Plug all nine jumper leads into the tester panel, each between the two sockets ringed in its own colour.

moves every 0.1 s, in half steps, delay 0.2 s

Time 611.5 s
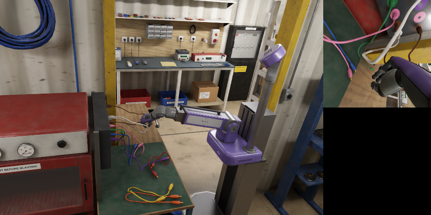C527 R491737632515583553402504520003t515538622i524557622m506557623r492532578l482532570e536698607

R514618519504520520500
R490600517502512516500
R460578518501506510500
R433558518501502506500
R421548518
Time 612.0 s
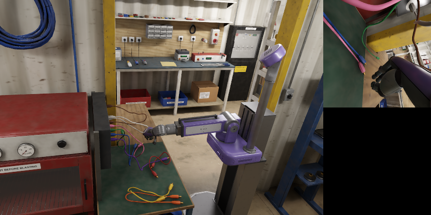C527 R493766637512585552409488540003t515538622i524557622m506557623r492532578l482532570e537723608

R431538515
R451526511
R475512506t500497500i500503501m500503500
R490504503t500494500i500507502m500507500
Rt500490500i500510502m500510500
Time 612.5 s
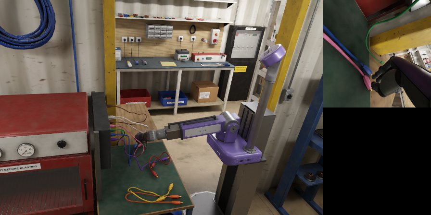C527 R477777640511584552409487540003t515538622i524557622m506557623r492532578l482532570e522731609

R502498502t500489500i500511501m500511500
Rt500491500i500508500
Ri500505500
hold
hold
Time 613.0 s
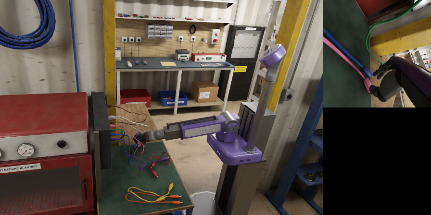C527 R476777641511584552409487540029t515526622i524570624m506570623r492532578l482532570e522731610

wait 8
R500500500
hold
hold
hold
R506504503
R511510507
R513516509498500500500
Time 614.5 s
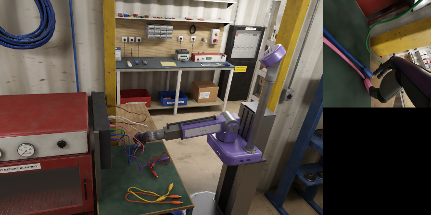C527 R476777641511584552409487540031t515524622i524571623m506570623r492532578l482532570e522732610

R511518507
R509518505
R504514504
R500508502
hold
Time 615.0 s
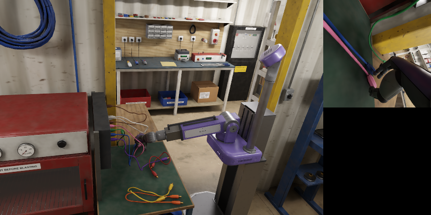C527 R478781642511585552409487540031t515524622i524571623m506570623r492532578l482532570e524735611

R496498502
R492498505
R490498505
R492500505
hold
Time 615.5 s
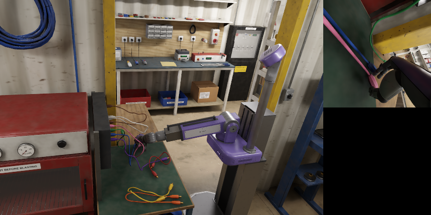C527 R477782643511585552409487540031t515524622i524570623m506570623r492532578l482532570e523735611

R500504502i501502500
R506508499i501504500
R510514497
R508514497i501505500
R504512500t500503500i501501500m500497500
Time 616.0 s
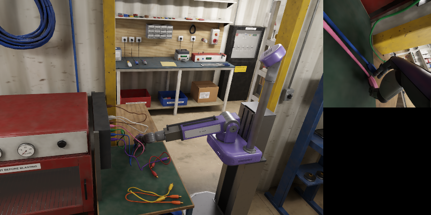C527 R477783643510585552409487540030t515524622i523569623m506570623r492532578l482532570e523736611

R500506502t500506500i500496500m500494500
Ri500496500
R498502502t501506500i499496500m500494500
R498502502t501505500i500496500m500499500
Rt501505500i500496500
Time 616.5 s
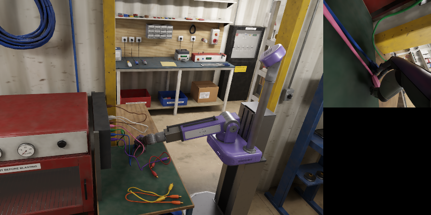C527 R478785642511585552409487540023t514529622i524568623m506565623r492532578l482532570e523738611

R500500502t501500500i500496500
Rt502501499i500498500m500498499
Rt503512496i499495499m500492498r500499498l500500499
Rt504522492i498491498m499488496r500499496l501499496
Rt503520493m499490497l502499496
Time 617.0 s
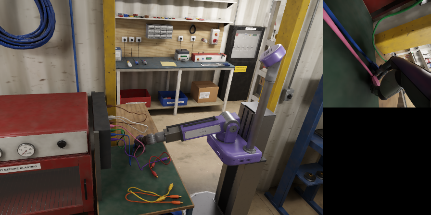C527 R477785642511585552409487540019t514531622i524565623m506564623r492532578l482532570e523738611

R500500502t503521491i498490497m499490495r500499496l502500496
Rr500499496l502500496
Rt503520492m500489495r500499496l501499496
R500500502r500499496l501499496
Rt502520492r500499496l500499496
